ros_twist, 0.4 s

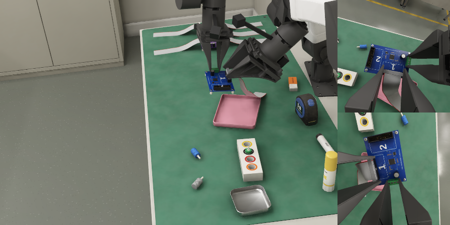R 366 -117 160, 9 17 -98, 98 14 11, 19. L 332 -87 167, 71 5 -70, 14 -99 8, 37. Camera 356 1004 798, 10 -82 -56, -99 -6 -10

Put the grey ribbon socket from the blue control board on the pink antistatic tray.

right_twist: {linear: {x: -0.004, y: 0.008, z: 0.001}, angular: {x: 0.01, y: 0.01, z: 0.00}}
right_gripper: {position: 0.009}
left_twist: {linear: {x: -0.005, y: 0.011, z: 0.005}, angular: {x: -0.14, y: -0.02, z: -0.01}}
left_gripper: {position: 0.027}
